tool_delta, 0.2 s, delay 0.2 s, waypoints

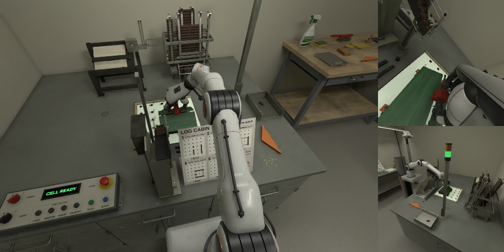R -77 723 797, -2 98 20, -98 2 -18, 10, tips 25 44 155, 25 86 156, 9 64 89, -14 60 79, -31 60 72. Base. Head -12 47. Camera 1642, 0 73 68, 100 0 0

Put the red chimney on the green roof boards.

R500500500500500500498t500501500i500500500m500500500r500500500l501500500 B500501500 E501500
